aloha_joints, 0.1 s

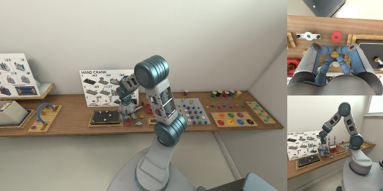R joints 72 -75 21 124 0 35 -4, 430 -144 36, 0 0 -100, 99 11 0, 17, tips 0 -20 156, 18 0 157, 0 17 157, -18 0 157. Torso joints 568. Base. Head -43 45. Camera 0 107 743, 52 -48 -71, -68 -73 0
[1.263, -1.306, 0.361, 2.171, -0.002, 0.607, -0.062, 0.11, 0.000, -0.020, 0.156, 0.018, 0.000, 0.157, 0.000, 0.017, 0.157, -0.018, 0.000, 0.157, 0.568, 0.000, 0.000, 0.000, -0.753, 0.785]

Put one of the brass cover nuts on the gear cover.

[1.249, -1.297, 0.305, 2.124, -0.003, 0.711, -0.387, 0.01, 0.000, 0.003, 0.143, -0.015, 0.000, 0.133, 0.000, -0.016, 0.133, 0.016, 0.000, 0.133, 0.568, 0.000, 0.000, 0.000, -0.753, 0.785]
